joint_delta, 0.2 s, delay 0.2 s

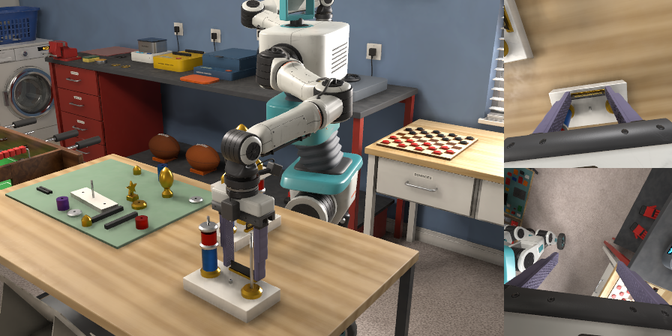R joints 105 6 68 127 65 97 43, 138 -507 1093, 0 0 -100, 0 -100 0, 128. L joints 94 141 -98 73 -92 84 5, -81 735 910, 0 0 -100, -95 31 0, 75. Torso joints 396. Base. Camera -508 1646 1506, 38 -85 -35, -92 -40 -1

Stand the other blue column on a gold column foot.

R502500496497496502501500 L490503522508502517504507 T497
